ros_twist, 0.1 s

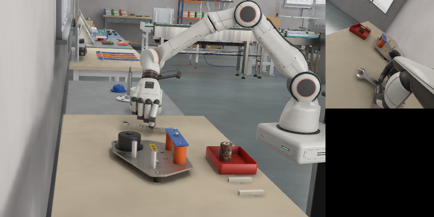R 638 -126 865, 3 7 -100, 38 92 7, 2, tips 25 48 154, 26 80 157, 9 63 93, -14 60 83, -31 58 75. Base. Camera 1187 1467 1347, -34 -91 -23, -94 33 6

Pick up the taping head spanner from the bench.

twist: {linear: {x: -0.035, y: 0.130, z: 0.101}, angular: {x: 0.01, y: 0.01, z: -0.10}}
gripper: {position: 0.001}
thumb: {thumb_x: 0.000, thumb_y: 0.000, thumb_z: 0.000}
index: {index_x: 0.000, index_y: 0.000, index_z: 0.000}
middle: {middle_x: 0.000, middle_y: 0.000, middle_z: 0.000}
ring: {ring_x: 0.000, ring_y: 0.000, ring_z: 0.000}
little: {little_x: 0.000, little_y: 0.000, little_z: 0.000}
cmd_vel: {linear: {x: 0.000, y: 0.000}, angular: {z: 0.00}}
